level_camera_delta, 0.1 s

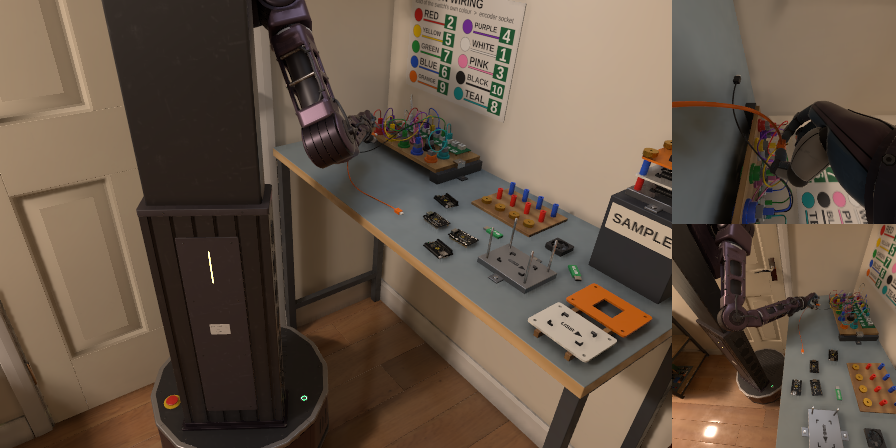R 107 544 1344, 62 59 52, -39 -35 85, 3, tips 14 27 90, 16 48 92, 6 38 53, -8 36 47, -18 35 43. Base. Camera 1446, 0 53 85, 100 -1 0

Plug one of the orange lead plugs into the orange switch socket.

R517494489507525512497t503517492i502483488m500500500r500499500l500500500 B500500500
